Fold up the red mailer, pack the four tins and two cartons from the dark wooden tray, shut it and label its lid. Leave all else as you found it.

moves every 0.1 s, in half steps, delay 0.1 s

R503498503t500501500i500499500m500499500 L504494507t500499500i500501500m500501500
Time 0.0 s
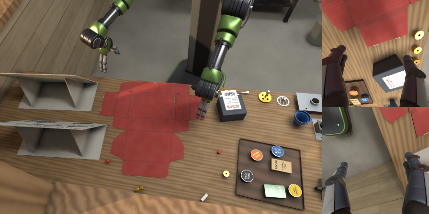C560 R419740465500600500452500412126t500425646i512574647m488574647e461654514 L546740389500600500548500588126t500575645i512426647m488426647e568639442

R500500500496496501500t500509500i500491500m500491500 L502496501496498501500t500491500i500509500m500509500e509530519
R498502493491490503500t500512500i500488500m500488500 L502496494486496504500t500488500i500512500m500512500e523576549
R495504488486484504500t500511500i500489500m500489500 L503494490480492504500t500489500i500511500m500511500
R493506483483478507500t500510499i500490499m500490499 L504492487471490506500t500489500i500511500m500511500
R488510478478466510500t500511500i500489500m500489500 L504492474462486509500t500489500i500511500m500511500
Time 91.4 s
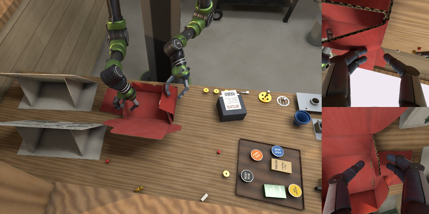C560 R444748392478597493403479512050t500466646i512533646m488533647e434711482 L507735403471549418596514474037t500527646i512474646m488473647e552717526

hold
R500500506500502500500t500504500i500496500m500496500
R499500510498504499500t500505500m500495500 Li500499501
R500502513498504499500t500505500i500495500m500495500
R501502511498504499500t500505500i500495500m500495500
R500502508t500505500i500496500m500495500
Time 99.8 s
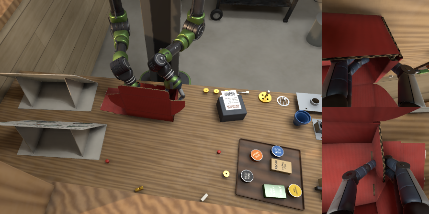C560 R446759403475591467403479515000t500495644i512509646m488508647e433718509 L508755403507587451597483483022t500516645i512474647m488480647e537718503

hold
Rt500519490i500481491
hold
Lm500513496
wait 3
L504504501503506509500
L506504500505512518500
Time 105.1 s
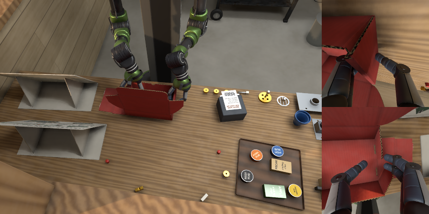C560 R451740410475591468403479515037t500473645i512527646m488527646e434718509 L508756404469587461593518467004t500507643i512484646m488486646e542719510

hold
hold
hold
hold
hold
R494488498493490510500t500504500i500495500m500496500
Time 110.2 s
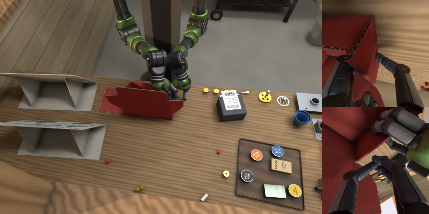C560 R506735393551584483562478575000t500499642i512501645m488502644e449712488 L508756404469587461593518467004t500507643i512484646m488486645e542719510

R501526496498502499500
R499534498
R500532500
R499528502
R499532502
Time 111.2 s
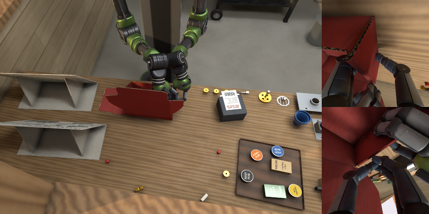C560 R507740392552583481562478575000t500499641i512501643m488502644e448712489 L508756404469587460593518467004t500507644i512485646m488487645e542719510

Lt500485493i500511496m500517492
Lt500488495i500509497m500515494
Lt500490496i500507498m500513494
Lt500491497i500506498m500512495
L500498500t500492497i500505498m500511495
Lt500493497i500504498
Lt500493497m500510495
Li500504499m500510496
hold
Lt500494498i500503499
Lt500495498m500507497
Lt500498500i500501500m500503499
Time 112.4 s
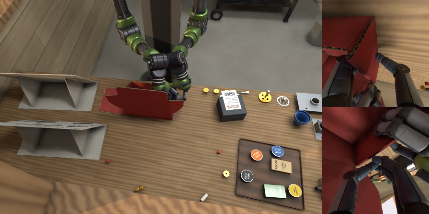C560 R507740392552583481562478575000t500499641i512501643m488502644e449712489 L508756404470587460593518467005t500508644i512484647m488486646e542719510

L500498500t500501500i500499500m500499500
Lt500502500i500498500m500498500
Lt500503500i500497500m500497500
Lt500504500i500495500m500496500
Lt500510500i500495500m500494500
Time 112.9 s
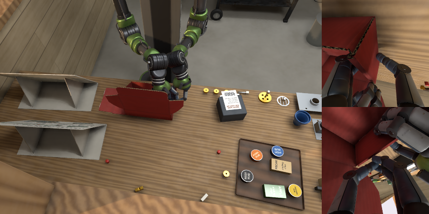C560 R507740392552583481562478575000t500499641i512501643m488502644e449712489 L508755405469587460593518467013t500511645i512480647m488483646e542719510

Li500498500m500497501
Lt500507501i500502500m500499501
Lm500501500
Li500502500
hold
hold
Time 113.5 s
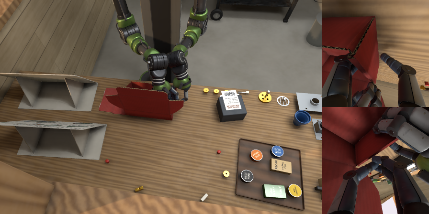C560 R507740392552583481562478575000t500499641i512501643m488502644e449712489 L508755405469587460593518467023t500521646i512480647m488480646e542719510

hold
hold
hold
L500504494
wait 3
R498508501i500486494
R498486501t500506496i500495499m500496497
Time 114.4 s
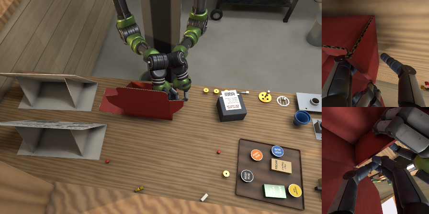C560 R507740393552583481562478575000t500499641i512501643m488502644e449712489 L508756404469587460593518467023t500521646i512480647m488480646e542719510

R498468501t500482503i500517504m500516502
R497454503500502500500t500464504i500531503m500531503
R483456509499508498500t500460504i500537502m500536503 L499496504500500500500
R465468512497518497500t500472501m500528500 L500498506
R450478512495524496500i500517499m500515499
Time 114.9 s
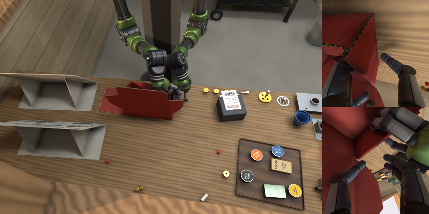C560 R504733393551583479566478572058t500461646i512535647m488536647e448713489 L508756404469587461593518467023t500521646i512480647m488480646e542719510

R444480512493528494500
R437480516493532494500i500504500
R427476522492538491500m500501500
R411472532488546490500
R397468544485554487500
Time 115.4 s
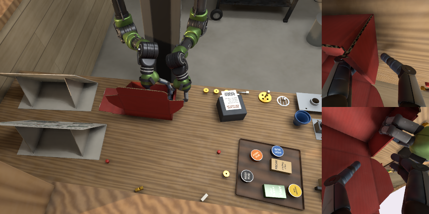C560 R488728396548578460582477553069t500456645i512543647m488542646e442716498 L508756404469587461593518467023t500521646i512480647m488480646e542719510

R384466559480562483500
R376466571479566481500
R373470581475568478500
R376474586474570475500
R389484585476568470500
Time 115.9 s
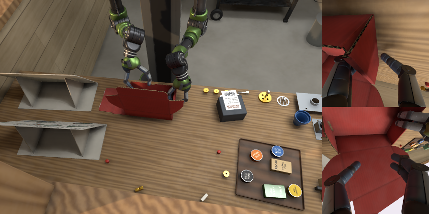C560 R460720411530562428594468512069t500456645i512543647m488542646e430719524 L508756404469587461593518467023t500521646i512480647m488480646e542719510

R400496581479564466500
R418514571487560461500
R433528561492560456500
R448546549500560450500
R456560541506562445500
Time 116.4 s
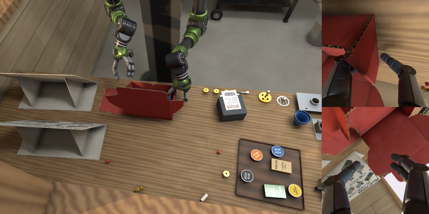C560 R441723425508549413575440473069t500456645i512543647m488542646e422714545 L508756404469587461593518467023t500521646i512480647m488480646e542719510

R465568533513562443500
R473568527519562443500
R481566521523560444500
R487560517526556447500
R492550514527550454500
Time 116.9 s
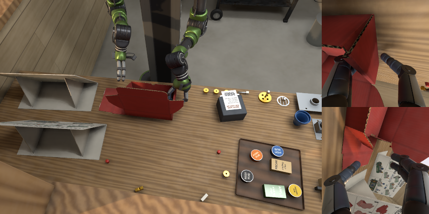C560 R435739431492561421523424439069t500456645i512543647m488542646e426715545 L508756404469587461593518467023t500521646i512480647m488480646e542719510

R497540511525542459500
R499536504520532468500
R499536496513522477500
R498544487508512488500
R496546480504506495500
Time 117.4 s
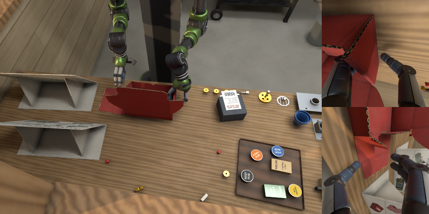C560 R434749431490574433490433427069t500456645i512543647m488542646e430717539 L508756404469587461593518467023t500521646i512480647m488480646e542719510

R496534484
hold
hold
R501500502 L499498502
hold
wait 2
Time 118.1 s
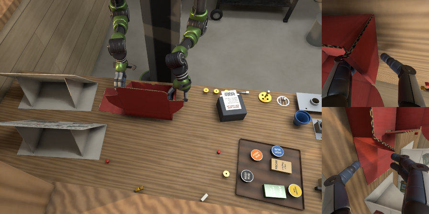C560 R434753429489574434489433427069t500456645i512543647m488542646e430717537 L508756404469587461593518467023t500521646i512480647m488480646e542719510

R516502503t500501500i500499500m500499500 Lt500495500i500505500m500505500
R534502506t500508500i500495500m500494500 L501502502
R549502502t500504500i500497500m500496500 Lt500495500i500506500
R559500497t500506500i500495500m500495500 L501502502t500495500i500506500m500505500
R563500492t500499500i500498500m500499500 Lt500495500i500506500m500505500
R564500490t500499500 Lt500495500i500506500m500505500
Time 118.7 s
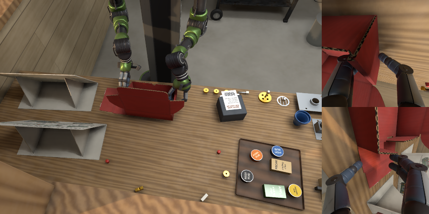C560 R443754429489574434489433427059t500462645i512539647m488538646e428717535 L508756404469587461593518467010t500514646i512487647m488486646e542719510

R563500492m500501500 Lt500500499i500501499m500505500
R559498493 Lt500498499i500503499m500501500
R541498496 Lt500489495i500509496m500506497
Lt500480491i500515494m500512494
Lt500475487i500520491m500517492
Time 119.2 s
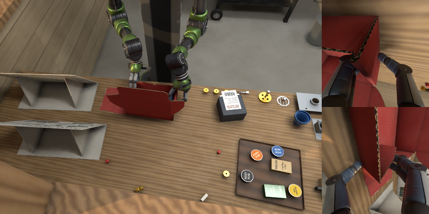C560 R455754427489574434489433427061t500461645i512538647m488538646e428718530 L508756404469587461593518467005t500512645i512489647m488490646e542719510

hold
hold
Lm500517492
hold
L501496504
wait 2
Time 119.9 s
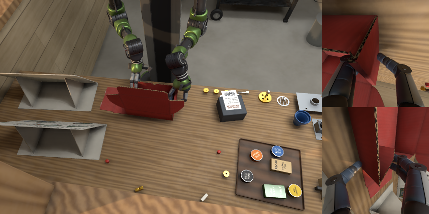C560 R455754427489574434489433427061t500460645i512538647m488538646e428718530 L508756404469587461593518467004t500511645i512489647m488491646e542719510

L499498504
Rt500501500
hold
Rm500498500
R501498502m500490500
R503498505t500500501m500488500
R505498506m500488500
R504496507m500488500
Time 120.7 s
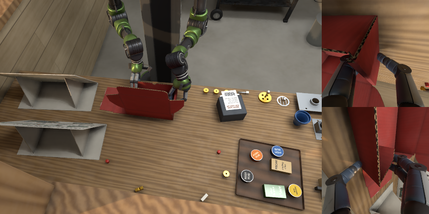C560 R455754427489574434489433427056t500460646i512538647m488529647e428718530 L508756404469587461593518467004t500511645i512489647m488491646e542719510

R504496507t500500499m500488500
R502496507m500488500
R503498505t500507499i500494500m500498499
Rt500517497i500487498m500495496
Rt500526494i500480496m500490494
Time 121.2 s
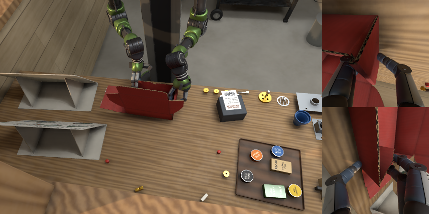C560 R456753428489574434489433427046t500462645i512536647m488516646e427718530 L508756404469587461593518467004t500511645i512490647m488491646e542719510

Ri500483496
R499498502t500519494i500481495m500486496
Rt500513497i500486497m500484496
Ri500490498m500484495
Rt500510498i500493499m500484494
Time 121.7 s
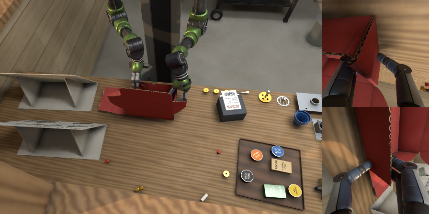C560 R456753429489574434489433427006t500485641i512511642m488506643e427718530 L508756404469587461593518467004t500511645i512489647m488491646e542719510

Rt500513496i500494499m500483493
Ri500494499m500483493
Rt500514495i500493498m500482491
Rt500515495i500493497m500481490
Ri500493497m500481490
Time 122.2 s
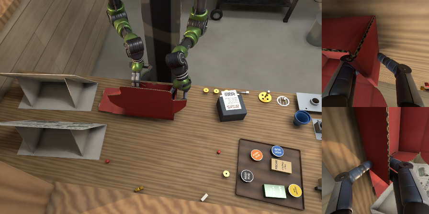C560 R456753428489574434489433426005t500484642i512509643m488504644e427718530 L508756404469587461593518467004t500511645i512489647m488491646e542719510

Ri500493497
Lt500478489i500521490m500516492
Rt500513496i500494498m500483491
Rt500506498i500497499m500492496
Rt500500499i500501500m500501500
Rt500499500i500502500m500502500
Rt500498500i500503500m500503500
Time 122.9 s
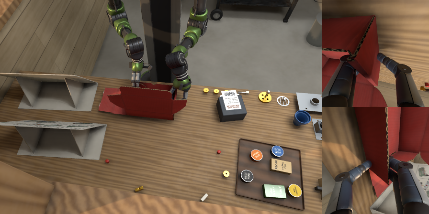C560 R456753428489574434489433426008t500483643i512511643m488506645e427718530 L508756404469587461593518467004t500511645i512489647m488491646e542719510

Rt500496500i500504499m500503499
Rt500489501i500512501m500516500
Rt500477501i500524502m500526501
Rt500469500i500531502m500525502
Rt500478500i500526501m500521501
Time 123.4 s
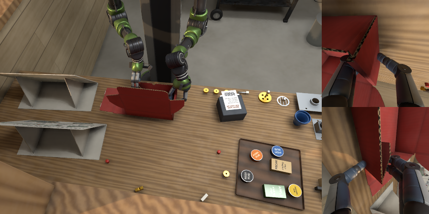C560 R456753428489574434489433427053t500460645i512533646m488528646e427718530 L508756404469587461593518467004t500511645i512490647m488491646e542719510

Rt500494500i500510500m500513500
Rt500504501i500500501
Rt500506501
Ri500497501
hold
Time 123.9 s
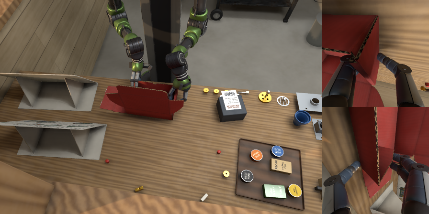C560 R456753428489574434489433427067t500457645i512543647m488541646e427718530 L508756404469587461593518467004t500511645i512490647m488491646e542719510

R502486513i500498500
R505466531
R502454540
R497456539499498504500
R482468524494496513500 Lm500518491
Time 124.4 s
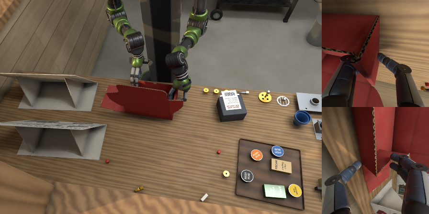C560 R456747434489574434489433427066t500458646i512541647m488541646e425717533 L508756404469587461593518467003t500511645i512490647m488491646e542719510

R462478507489496522500
R440486497486492533500
R423484491482488545500
R412480492483482556500
R410474494485476564500
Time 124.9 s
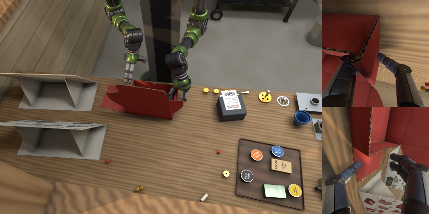C560 R442742433477562425514426435066t500458646i512541647m488541646e422716539 L508756404469587461593518467003t500511645i512490647m488491646e542719510

R417470498489472570500
R427468501493468573500
R438470504500464575500
R450472508507462575500
R462476509511462574500
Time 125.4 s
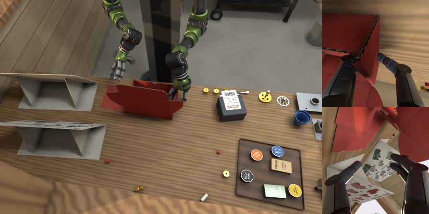C560 R426735432469543415567446448066t500458646i512541647m488541646e418713548 L508756404469587461593518467003t500511645i512490647m488491646e542719510

R472480510515460576500
R482484511519462575500
R488490511524462574500
R494496513529464571500
R498500512531464572500
